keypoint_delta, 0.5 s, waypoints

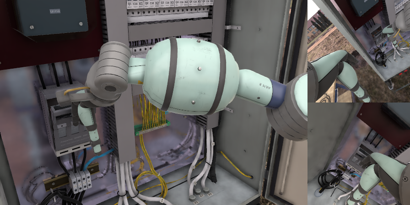R -155 269 503, -10 98 15, -54 -18 82, 96, tips 15 -12 123, 21 106 124, 4 104 126, -13 107 122. L -241 127 228, 0 100 0, 54 0 -84, 96, tips 15 12 123, 21 -106 124, 4 -106 125, -13 -107 122. Camera 1664, -1 37 93, 100 3 0

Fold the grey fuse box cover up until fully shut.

R472484541501500499501501499m501504499 L499501501500499501500499501
